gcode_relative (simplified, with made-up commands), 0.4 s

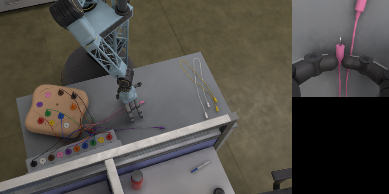R 274 569 18, 2 9 -100, 25 96 9, 4, tips 0 -15 157, 30 105 172, 0 12 160, -30 102 173. Base. Camera 952 1186 1811, -39 -28 -88, -67 74 6

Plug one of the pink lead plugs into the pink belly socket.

G91 G1 X42.3 Y-22.3 Z47.8 A0.2 B0.0 C16.3 S0.0
M100 (thumb) 0.0 -5.8 4.0
M100 (index) 0.0 4.2 -2.6
M100 (middle) 0.0 9.1 6.4
M100 (ring) 0.0 3.5 -2.0
